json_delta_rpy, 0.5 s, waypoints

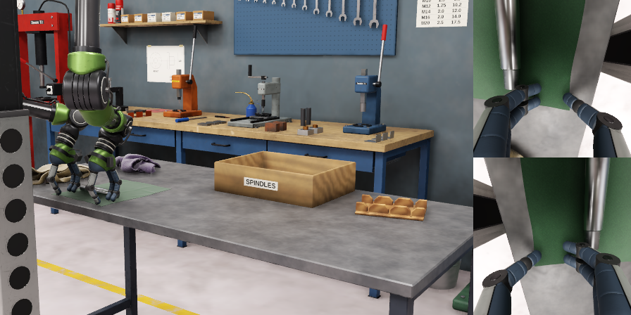R 206 -88 18, 3 0 -100, 100 -1 3, 33, tips 0 -25 145, 12 25 146, -12 25 147. L 208 109 17, 3 0 -100, -100 1 -3, 33, tips 0 25 145, 12 -25 147, -12 -25 146. Base. Camera -970 -1495 458, 78 60 -17, 61 -80 0

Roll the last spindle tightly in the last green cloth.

{"right": {"position": {"x": 5.4, "y": -0.3, "z": -2.4}, "rotation": {"roll": 0.0, "pitch": -0.3, "yaw": 0.0}, "grip": 0.14, "thumb": {"thumb_x": 0.0, "thumb_y": 7.6, "thumb_z": -0.3}, "index": {"index_x": 0.0, "index_y": -7.4, "index_z": 0.0}, "middle": {"middle_x": 0.0, "middle_y": -9.3, "middle_z": 0.0}}, "left": {"position": {"x": 5.4, "y": 0.7, "z": -1.3}, "rotation": {"roll": 0.0, "pitch": -0.3, "yaw": 0.0}, "grip": 0.14, "thumb": {"thumb_x": 0.0, "thumb_y": -7.5, "thumb_z": 0.8}, "index": {"index_x": 0.0, "index_y": 9.3, "index_z": 0.0}, "middle": {"middle_x": 0.0, "middle_y": 9.2, "middle_z": 0.0}}, "base": {"forward": 0.1, "left": 0.0, "turn_left": 0.0}}
